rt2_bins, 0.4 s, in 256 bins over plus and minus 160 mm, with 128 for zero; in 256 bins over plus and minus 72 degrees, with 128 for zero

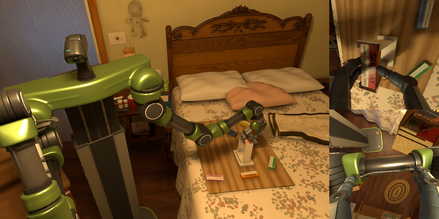R 259 -220 1409, 0 0 -100, 100 0 0, 126, tips 0 -75 146, 12 74 147, -12 74 147. L 174 829 911, -10 -22 -97, 43 87 -24, 28, tips 0 -7 136, 12 -52 150, -12 -53 150. Base. Camera 871 -117 1881, -74 39 -55, 50 86 -7

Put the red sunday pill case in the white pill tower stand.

0 128 128 128 128 128 128 0 128 128 128 128 128 128 128 128 128 128 129 69 128 128 128 228 128 128 128 128 128 128 128 128 128 128 128 128
